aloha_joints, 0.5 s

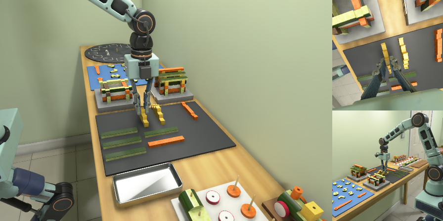R joints 7 21 9 101 -4 57 -87, 506 -1 54, 0 -1 -100, 100 1 0, 14. Torso joints 255. Base. Camera 342 -629 448, 32 79 -53, 94 -35 5
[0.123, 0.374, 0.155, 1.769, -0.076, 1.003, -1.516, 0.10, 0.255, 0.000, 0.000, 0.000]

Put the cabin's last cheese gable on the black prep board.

[0.122, 0.377, 0.155, 1.778, -0.078, 0.990, -1.513, 0.22, 0.255, 0.000, 0.000, 0.000]
